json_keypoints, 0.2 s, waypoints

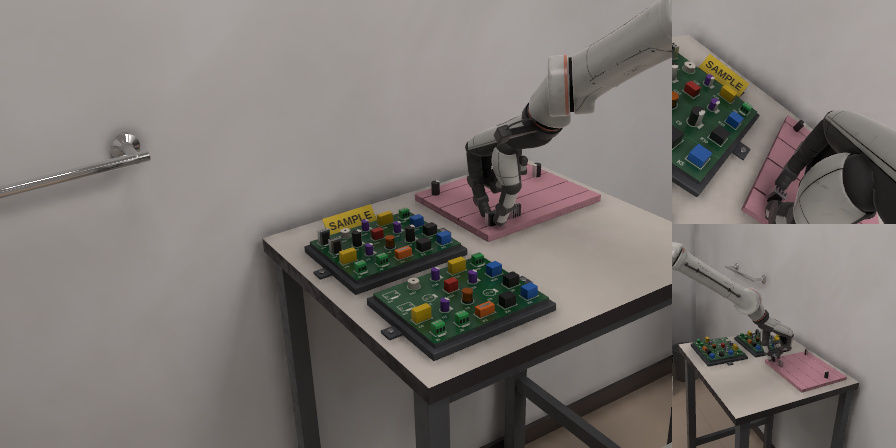R 678 -42 41, 5 1 -100, 100 4 5, 4, tips 21 48 177, 22 85 178, 9 62 106, -14 57 94, -30 56 85. Base. Camera -331 739 654, 81 -39 -44, -47 -88 -8
{"arm": {"points": [672.1, -42.9, 161.2, 666.1, -42.7, 40.7, 690.1, -41.8, 41.9], "thumb": [21.2, 47.8, 176.6], "index": [22.2, 84.7, 178.1], "middle": [9.1, 61.6, 105.6], "ring": [-14.1, 57.3, 93.7], "little": [-30.0, 55.6, 84.6]}, "base": [0.0, 0.0, 0.000]}

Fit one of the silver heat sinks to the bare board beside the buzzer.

{"arm": {"points": [671.4, -43.4, 161.6, 667.5, -42.9, 41.2, 687.5, -42.5, 42.3], "thumb": [21.3, 52.1, 176.7], "index": [22.8, 80.4, 178.3], "middle": [9.0, 61.6, 105.8], "ring": [-14.2, 56.7, 93.0], "little": [-29.9, 55.7, 83.9]}, "base": [-0.4, -0.3, 0.000]}
